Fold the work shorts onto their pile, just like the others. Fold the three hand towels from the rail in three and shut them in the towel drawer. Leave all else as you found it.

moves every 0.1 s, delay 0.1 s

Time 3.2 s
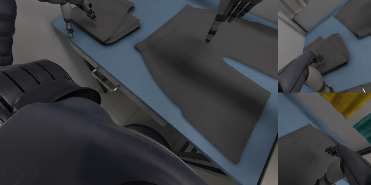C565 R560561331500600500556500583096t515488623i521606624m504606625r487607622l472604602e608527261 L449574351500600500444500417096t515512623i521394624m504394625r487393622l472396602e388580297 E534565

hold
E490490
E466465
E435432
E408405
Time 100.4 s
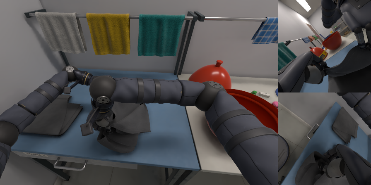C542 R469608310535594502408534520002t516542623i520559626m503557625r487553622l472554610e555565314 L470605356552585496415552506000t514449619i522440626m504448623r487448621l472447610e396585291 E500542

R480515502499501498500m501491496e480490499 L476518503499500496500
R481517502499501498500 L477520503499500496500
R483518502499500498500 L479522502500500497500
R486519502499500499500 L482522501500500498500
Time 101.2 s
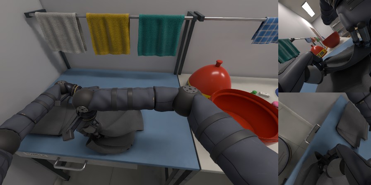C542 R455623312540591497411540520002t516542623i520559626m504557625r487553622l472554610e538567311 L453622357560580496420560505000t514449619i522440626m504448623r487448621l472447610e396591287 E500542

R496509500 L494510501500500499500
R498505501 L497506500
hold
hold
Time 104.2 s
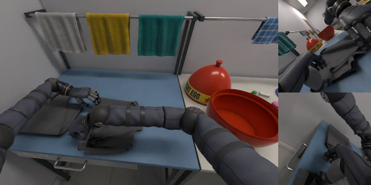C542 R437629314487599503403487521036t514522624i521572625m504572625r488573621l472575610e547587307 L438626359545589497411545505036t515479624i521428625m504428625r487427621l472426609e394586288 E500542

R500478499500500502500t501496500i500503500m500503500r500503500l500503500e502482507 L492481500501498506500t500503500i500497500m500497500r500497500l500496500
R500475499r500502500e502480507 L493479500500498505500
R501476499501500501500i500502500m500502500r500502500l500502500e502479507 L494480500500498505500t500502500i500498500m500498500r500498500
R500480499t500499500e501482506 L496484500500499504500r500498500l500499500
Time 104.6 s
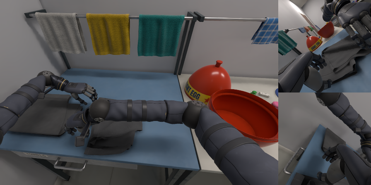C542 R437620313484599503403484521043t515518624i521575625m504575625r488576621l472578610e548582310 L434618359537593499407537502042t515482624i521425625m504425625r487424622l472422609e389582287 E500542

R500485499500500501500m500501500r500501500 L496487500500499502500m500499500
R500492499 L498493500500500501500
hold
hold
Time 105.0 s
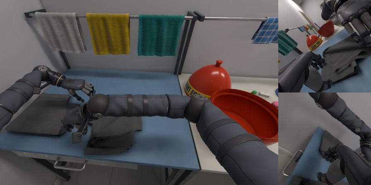C542 R437614313483599504404483521044t515517624i521576625m504577625r488577621l472579610e548576311 L433613359534594499406534502044t515483624i521423625m504423625r487423621l472421609e387578286 E500542

hold
R508496500500500499500t500499500i500501500l500501500e507491503
R517491499m500501500r500501500e515485505
R525486497499500498500e522487504
R532484496499500497500t500499500i500501500m500501500r500501500l500501500e526489503
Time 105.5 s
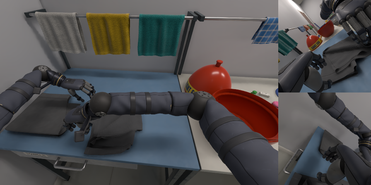C542 R441612313484599504404484521045t515517624i521577625m504577625r488577621l472579610e552573312 L433613359534594499406534502044t515483624i521423625m504423625r487423621l472421609e388578286 E500542

R537483496499500497500m500501500r500501500e531488502
R539484496499500497500t500499500
R540488496499500497500
R541491495499500496500
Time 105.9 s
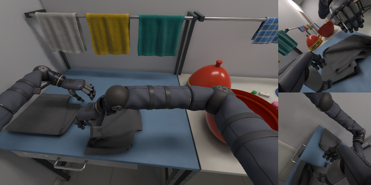C542 R456605311488599503403488521047t515516624i521578625m504578625r488578621l472580610e565568313 L433614359534594499406534502044t515483624i521423625m504423625r487423621l472421609e388579286 E500542

R541495495
R541498497500501498500
R542500498
R542501499499501500500e543498484
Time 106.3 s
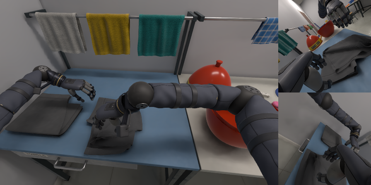C542 R472603310491600502403491521047t515516624i521578625m504578625r488578621l472580610e582566310 L433614359534594499406534502044t515483624i521423625m504423625r487423621l472421609e388579286 E500542

R542502500499502500500
R543502502
R543504503500502499500
R543505504
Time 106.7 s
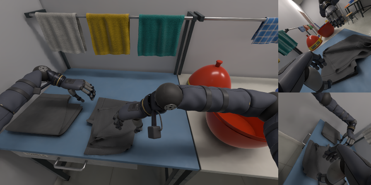C542 R493603310491600502403491524047t515516624i521578625m504578625r488578621l472580610e601566302 L433614359534594499406534502044t515483624i521423625m504423625r487423621l472421609e388579286 E500542

R540506504500502500500
R537507504
R530507504
R521505503499501499500
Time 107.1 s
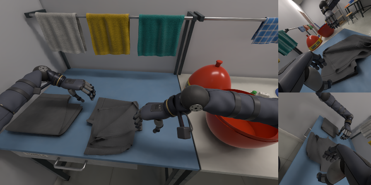C542 R511606312492600503404491527047t515516624i521578625m504578625r488578621l472580610e616567289 L432614359534594499406534502044t515483624i521423625m504423625r487423621l472421609e387579286 E500542

R511503502
R503501501500500500500
hold
hold
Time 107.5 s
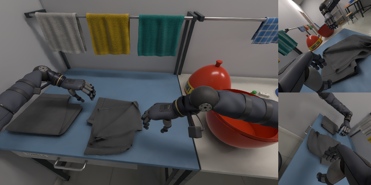C542 R517607312492600502404492528047t515516624i521578625m504578625r488578621l472580610e621567284 L433614359534594499406534502044t515483624i521423625m504423625r487423621l472421609e388579286 E500542

R498501500501503500500 L499498500t500501500i500499500m500499500l500499500
R496503501501506501500t500501500 L497496501500499501500t500502500i500498500m500498500r500498500l500498500
R494504501501509502500m500499500e500501501 L495495501500499502500
R493505501502511502500m501500500r500499500l500499500 L494495501500499503500t500503500i500497500m500497500r500497500l500497500
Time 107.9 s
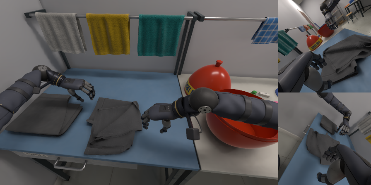C542 R516608313492600503405491530047t515516624i521578625m504578625r488578621l472580610e620568284 L432613359534594499406534502045t515483624i521423625m504423625r487422621l472421609e387578286 E500542

R491507501502513503500t500505500i500498500m500499500 L493493502500499503500m500498500
R490508502502515503500t500500501i500500501 L492492503500499503500t500503500i500497500m500497500r500498500l500497500
R490508503503516503500t500504500i500498500m500499500r500499500 L491492503500499503500
R490508504503516503500t500499500i500499500m500498500r500499500l500499500 L491493503500499503500t500503500i500498500m500498500r500497500l500498500
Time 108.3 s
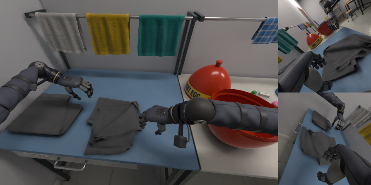C542 R512611314489599508414486549044t515519624i521577625m504577625r488578621l472579610e618571286 L429610361529596500404529500052t515486624i521420625m504420625r487419621l472417609e387576287 E500542

R491508503503516504500m500499500 L492493503500499503500r500498500
R491508504503516504500i500499500m500499500r500499500 L492493503500499503500t501503500i500498500m500498500r500497500l501498500
R492508504502516503500 L492493503500499504500
R492508504502516503500t500501500i500500501r500499500l501499500 L493493503500499504500t500502500i500497500m500497500r500498500l500498500
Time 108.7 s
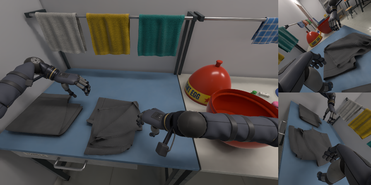C542 R508614316486598516430479568043t515518624i521576625m504576625r488577621l472579610e613580288 L425607362525597500403525498056t515489624i521418625m504418625r487417621l472415609e387573288 E500542

R501500500500500500500i500499500m500499500 L500500500500500500500m500498500
Ll500499500
R500500500i500499500
hold
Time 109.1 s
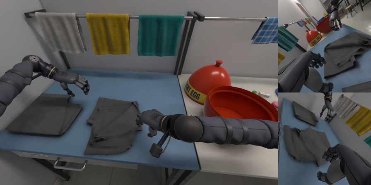C542 R507615316486598517433478571041t515519624i521575625m504575625r488576621l473578610e611582289 L424606362524597500403524498061t515491624i521415625m504415625r487415621l472413609e387572288 E500542

hold
hold
Re501491503
Re502478507
Re501472509
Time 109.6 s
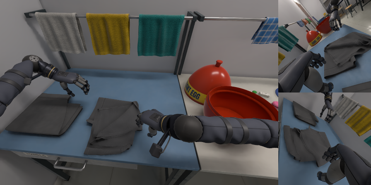C542 R507615316486598517433478571041t515519624i521575626m504575625r488576621l473578610e612581289 L424606362524597501403524498061t515491624i521415625m504415625r487415621l473412609e387572288 E500542

Re500471509
Re499471508
Re497469508
Re495468508
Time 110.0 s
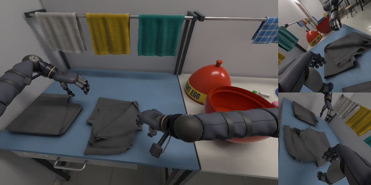C542 R507615316486598517433478571041t515519624i521575626m504575625r488576621l473578610e612568293 L424606362524597500403524498061t515491624i521415625m504415625r487415621l473412609e387572288 E500542

Re494470507
Re494470506
Re495479504
hold
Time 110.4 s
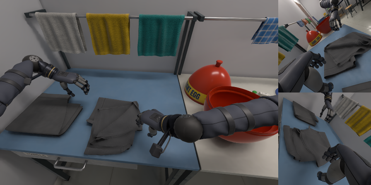C542 R507615316486598517433478571041t515519624i521575626m504575625r488576621l473578610e610555296 L424606362524597500403524498061t515491624i521415625m504415625r487415621l473412609e387572288 E500542

hold
hold
hold
L500501500
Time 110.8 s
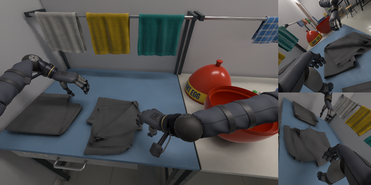C542 R507615316486598517433478571041t515519624i521575626m504575625r488576621l473578610e609552296 L424605362524597501403524498061t515491624i521415625m504415625r487415621l473412609e387572288 E500542

Re499498501 Le500497500
R500501500e499498501 Le500495499
Re499498501 Le501494499
Re499498501 Le501493499
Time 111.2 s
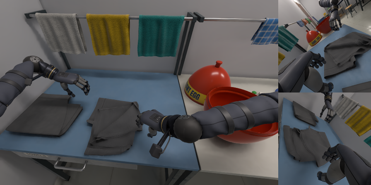C542 R507617316486598517433478571041t515519624i521575626m504575625r488576621l473578610e609553297 L424608362524597500403524498061t515491624i521415625m504415625r487415621l473412609e387573288 E500542

Re499498501 L500501500e502491499
Re499497501 Le502489499
Re498496501 Le502488500
Re498496500 Le503489500
